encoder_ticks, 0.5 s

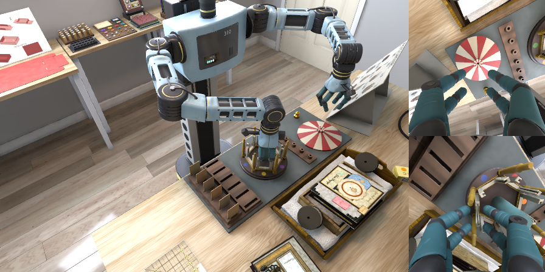R joints 86 24 -96 85 -92 81 103, 501 -70 124, -2 2 -100, -74 67 2, 21, tips 19 -18 131, 19 18 131, -19 18 131, -19 -18 131. L joints 85 56 -84 98 -93 92 -72, 496 270 187, 0 0 -100, -40 -92 0, 36, tips 19 26 131, 19 -26 131, -19 -26 131, -19 26 131. Torso joints 683. Base. Camera 932 -556 870, -62 34 -71, 54 84 -7
3027,2325,954,3014,1004,2975,3218,21,19,-18,131,19,18,131,-19,18,131,-19,-18,131,3012,2689,1097,3162,992,3097,1229,36,19,26,131,19,-26,131,-19,-26,131,-19,26,131,683,0,0,2048

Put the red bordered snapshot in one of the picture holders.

3082,2452,992,3123,1046,3043,3075,22,19,-19,131,19,19,131,-19,20,131,-19,-19,131,3012,2689,1097,3162,992,3097,1229,36,19,26,131,19,-26,131,-19,-27,131,-19,26,131,683,0,0,2048
